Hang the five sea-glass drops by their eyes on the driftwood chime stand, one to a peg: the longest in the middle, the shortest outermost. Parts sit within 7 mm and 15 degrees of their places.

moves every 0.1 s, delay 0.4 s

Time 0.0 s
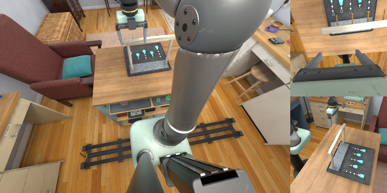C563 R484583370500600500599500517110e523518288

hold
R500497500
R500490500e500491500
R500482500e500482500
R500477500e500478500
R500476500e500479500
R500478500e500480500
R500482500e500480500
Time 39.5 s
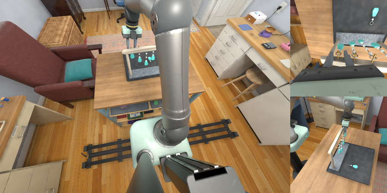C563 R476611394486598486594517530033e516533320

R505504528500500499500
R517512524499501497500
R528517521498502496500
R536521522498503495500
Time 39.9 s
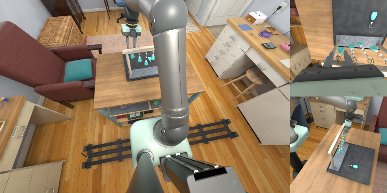C563 R475611400487598486594517530033e515536324

R539523522498503494500
R540524522498503494500
R539525522498503494500
R538527521498503494500
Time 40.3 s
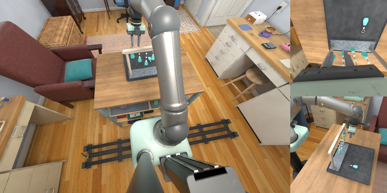C563 R484616411491598484595513527033e514544333

R534531519498502495500
R529537516498502495500
R519543511
R509546505
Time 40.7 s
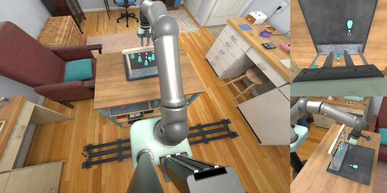C563 R502627421499598481597505523033e518554343

R503546500500500499500
R501544498
R500537497
R500524497
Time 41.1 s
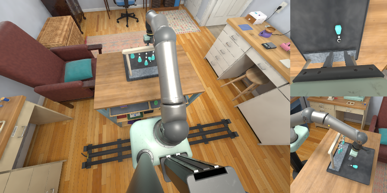C563 R512645427504598479598501520033e520566351

R500513498
R500505500
hold
hold
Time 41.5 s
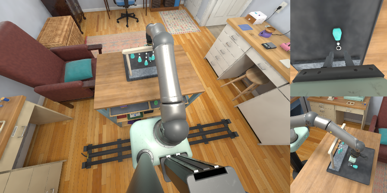C563 R513662426505597478598500520033e520573354

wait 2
R500504499500500500497
R501509498
R501512498500500500497
R501512499
R500510500
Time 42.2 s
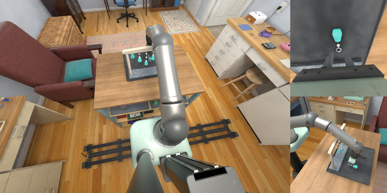C563 R513664426505598478598500520033e520574354

R500507500
R500503500
R500501500
R500500501500500500497
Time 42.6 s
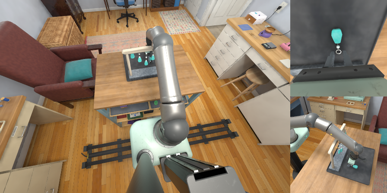C563 R513669425505598478598500520027e520575355

hold
R500500500500500500497
hold
R500500500500500500497
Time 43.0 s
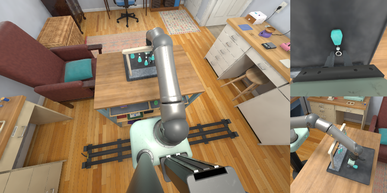C563 R513671425505598478598500520027e520576355

hold
R500499500
R500493501
R500483502
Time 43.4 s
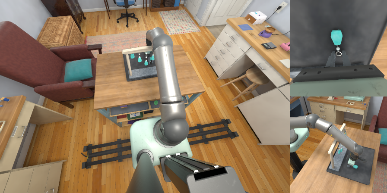C563 R513671425504598478598500520021e520576355

R500469503
R499458503
R499451503
R499449503501500500500
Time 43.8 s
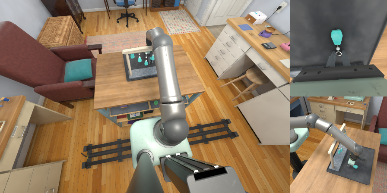C563 R513670425505598478598500520020e520576355

R500452502503500501500
R500457500506500502500
R500462500511500502500
R500465500515500503497
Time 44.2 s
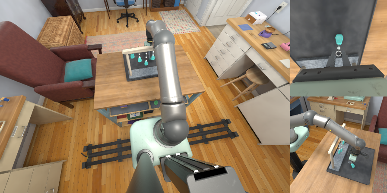C563 R513655426504598479598500520020e520570353

R500467500517500503500
R501468500516500503500
R504472497509500502500
R509476493
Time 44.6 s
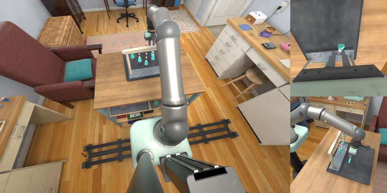C563 R513633427502599489598500520019e521557345

R514482490494500499500
R519485486487500497500
R520489484483500497500
R519489482483500497500
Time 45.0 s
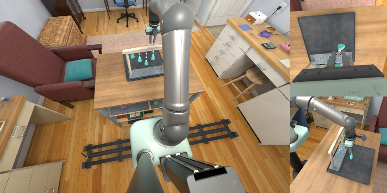C563 R514619427498599510598500520019e524542333

R515492482485500497500
R509496484488500497500
R504499487491500498500
R502499490494500499500
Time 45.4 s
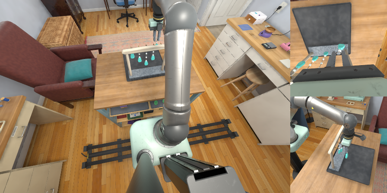C563 R520613422501600498598500520019e526543334

R501500494496500499500
hold
hold
hold
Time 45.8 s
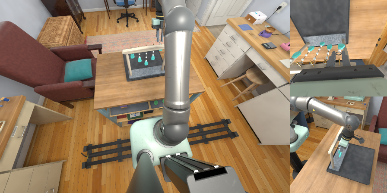C563 R526610414505597476598500520019e527546337

hold
R500500500501500502500
R500500499503499505500
R501500497504497507500
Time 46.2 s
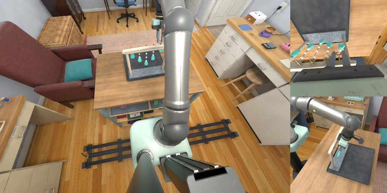C563 R526610412506596473598500520019e527547338

R501499497505497508500
R501500497506497509500
R500499497506497510500
R500499497505497509500
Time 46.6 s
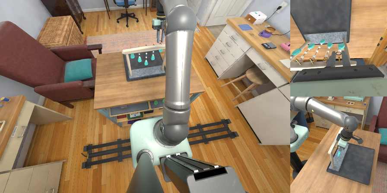C563 R526610412502597475598503521019e528545337

R500500496504497507500
R501500491
R503500486
R503502488500500501500
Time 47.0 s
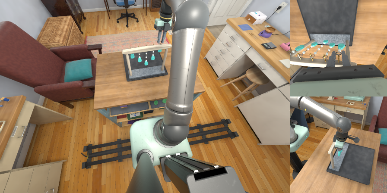C563 R526610410489598484595516527019e532540331

R502504492
hold
R500501499
hold
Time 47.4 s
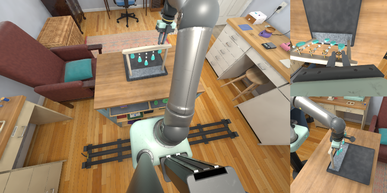C563 R527610406484598486594519530019e534536326

hold
R500501500500500500514
hold
hold
hold
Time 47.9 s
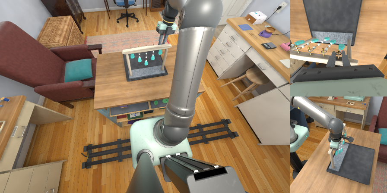C563 R527611405484598486593520530019e535534324

R499500504
R498500510
R496499518500500499500
R493496525
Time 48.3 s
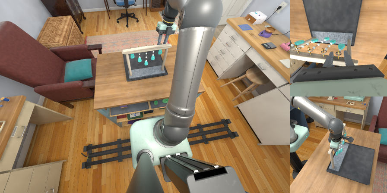C563 R527611405484598486593520530033e535534324

R490489524499502497537
R486479517498503493500
R482469509497504490500
R480465507497505488500
